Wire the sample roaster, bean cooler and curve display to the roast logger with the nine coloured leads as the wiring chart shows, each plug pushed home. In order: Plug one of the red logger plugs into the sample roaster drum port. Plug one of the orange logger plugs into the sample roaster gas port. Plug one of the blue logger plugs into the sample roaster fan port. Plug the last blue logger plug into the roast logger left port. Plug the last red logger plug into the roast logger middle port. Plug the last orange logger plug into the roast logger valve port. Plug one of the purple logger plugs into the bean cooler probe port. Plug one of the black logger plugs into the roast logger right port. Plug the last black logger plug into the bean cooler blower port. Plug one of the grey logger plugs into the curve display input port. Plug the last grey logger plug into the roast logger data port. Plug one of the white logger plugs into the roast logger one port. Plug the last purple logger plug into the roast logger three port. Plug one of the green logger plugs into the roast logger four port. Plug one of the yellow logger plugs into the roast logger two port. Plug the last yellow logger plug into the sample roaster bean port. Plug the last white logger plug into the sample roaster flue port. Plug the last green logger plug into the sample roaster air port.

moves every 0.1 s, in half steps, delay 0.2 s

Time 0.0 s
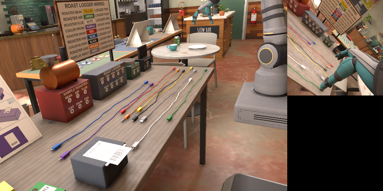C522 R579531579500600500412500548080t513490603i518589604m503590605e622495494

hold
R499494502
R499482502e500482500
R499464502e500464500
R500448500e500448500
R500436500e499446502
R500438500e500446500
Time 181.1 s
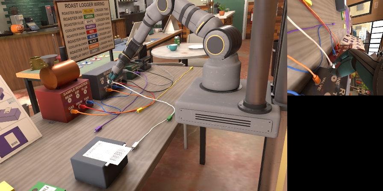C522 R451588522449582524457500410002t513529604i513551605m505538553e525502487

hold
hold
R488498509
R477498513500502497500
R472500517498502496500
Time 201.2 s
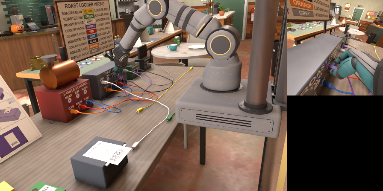C522 R453588551448582523540500591002t507529603i513550606m506538553e515503475

R498502503t501498500i500501500
R505498504t500497500i500501499
R510486500t501494500i500506499m500500501
R516472495t503492501i500507499m500500503
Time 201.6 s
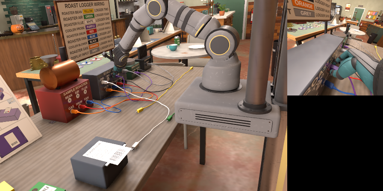C522 R452588551447582523540500592006t508527603i513553606m506538553e515503475

R530454490501500498500t504494502i500505500m500498506
R544442486502498497500t504498501m500500505
R563450487509490489500m500500505
R576468490515484481500i500499500m500500504
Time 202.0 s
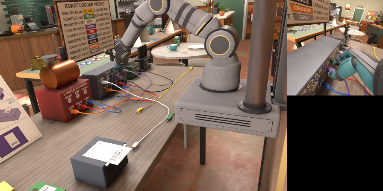C522 R458581549448582523539499592015t511520604i513559605m506537558e519497473

R583490493519478475500
R585502497522476471500t501500501
R586510500523474470500
R586512500524474468500
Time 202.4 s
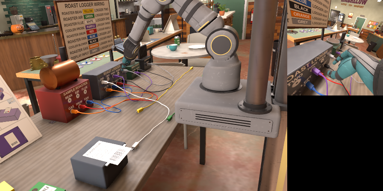C522 R470578548455585526528486595014t512521604i513558605m506536562e523490467

R586512500524472468500
R582512498523472470500
R582512498522472469500
R584512499522472469500
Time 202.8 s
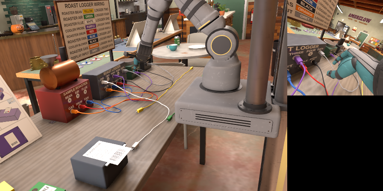C522 R485580548466588532509469595014t513521605i513558605m506536562e527487468

R587512498519472469500
R585512497517470468500
R585512497513470467500
R585512497513470467500
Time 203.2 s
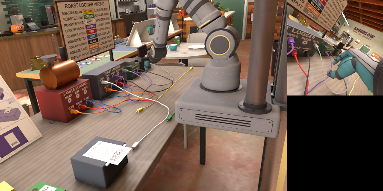C522 R499582548477589538487458590014t513521605i513558605m506536562e531485470

R586512500511470466500
R587512498510470464500
R586512500510472464500
R586512500508472463500
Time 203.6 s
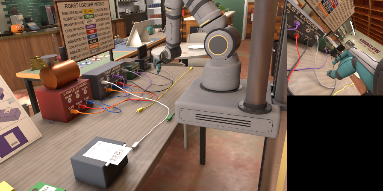C522 R514584548488590541463457582014t513521605i513558605m506536562e535483473

R586512500507472465500
R586512500505472464500
R587512498504472462500
R584512499504472462500e512504517
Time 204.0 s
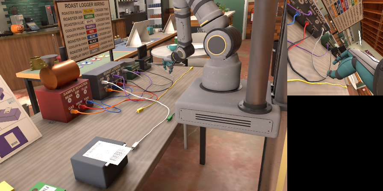C522 R529587548499590544442464573014t513521605i513558605m506536562e539483476

R584514499502472461500
R584514499502472461500
R584514499502472461500
R581512499501474463500
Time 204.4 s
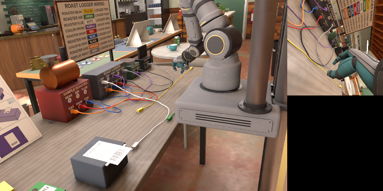C522 R543589548512587547424477561014t513521605i513558605m506536562e541484479

R573510500500478467500
R563508500500480470500
R548506499500484477500
R536506500501488483500
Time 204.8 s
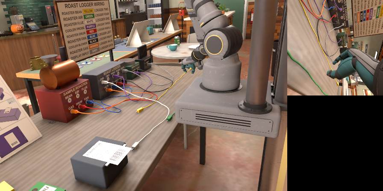C522 R556590547522584550413493549014t513521605i513558605m506536562e543485483

R520504500
hold
hold
hold
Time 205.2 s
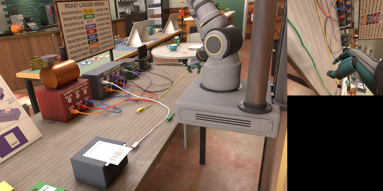C522 R561591547525582552410500544014t513521605i513558605m506536562e543486484

hold
B500493500
B500481501
B500468501
B500456501
B499446502
